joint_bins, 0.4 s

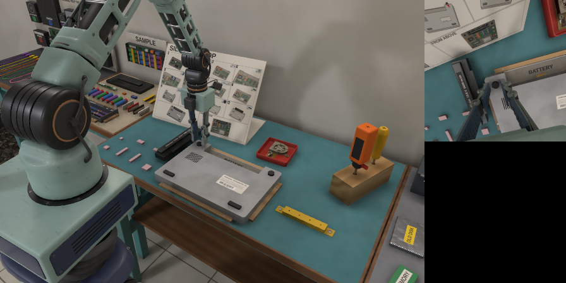R joints -3 51 -1 97 1 32 9, 547 22 62, 0 0 -100, -12 -99 0, 29. Torso joints 444. Base. Camera -277 -503 709, 72 41 -56, 49 -87 -2

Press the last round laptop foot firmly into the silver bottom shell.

128 126 128 130 128 127 128 54 128 128 128 128
